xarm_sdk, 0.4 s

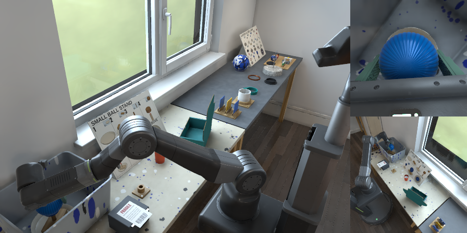R 642 423 128, 27 -29 -92, -73 -69 0, 99. Base. Camera -146 806 976, 46 -72 -52, -84 -55 2
arm.set_servo_cartesian([641.8, 422.9, 128.4, 179.9, -23.1, -46.5])
arm.set_gripper_position(767)
base.move(0.0, 0.0, 0.0)

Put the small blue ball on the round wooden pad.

arm.set_servo_cartesian([641.8, 422.7, 97.4, 180.0, -23.1, -46.6])
arm.set_gripper_position(740)
base.move(0.0, -0.2, 0.0)
